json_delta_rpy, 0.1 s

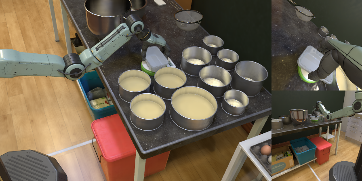R 652 -562 723, 0 0 -100, 71 -70 0, 88, tips 19 2 148, 28 110 150, 6 109 149, -16 109 145. Camera -559 -901 1698, 67 24 -70, 37 -93 4

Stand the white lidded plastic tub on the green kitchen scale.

{"arm": {"grip": 0.77}}
